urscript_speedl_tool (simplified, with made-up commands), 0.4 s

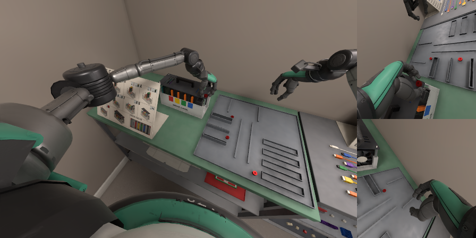R 433 336 418, 1 100 -1, 2 1 100, 28, tips 15 25 124, 24 68 125, 7 68 125, -10 40 66, -21 39 60. L 139 387 488, -1 100 1, -95 -1 -33, 24, tips 15 -28 124, 24 -67 125, 7 -66 126, -10 -40 66, -21 -39 60. Base. Head 17 49. Camera 572, 0 77 64, 100 1 0

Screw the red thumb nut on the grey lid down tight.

right: speedl(in_tool([0.000, 0.000, 0.000, 0.00, 0.00, 0.00]), a=5)
right: rq_move(182)
right: set_thumb([0.000, 0.000, 0.000])
right: set_index([0.000, 0.000, 0.000])
right: set_middle([0.000, 0.000, 0.000])
right: set_ring([0.000, 0.000, 0.000])
right: set_little([0.000, 0.000, 0.000])
left: speedl(in_tool([0.002, 0.000, 0.000, -0.02, 0.00, -1.74]), a=5)
left: rq_move(192)
left: set_thumb([0.000, 0.000, 0.000])
left: set_index([0.000, 0.000, 0.000])
left: set_middle([0.000, 0.000, 0.000])
left: set_ring([0.000, 0.000, 0.000])
left: set_little([0.000, 0.000, 0.000])
set_base([0.000, 0.000, 0.000])
set_head([0.00, 0.00])
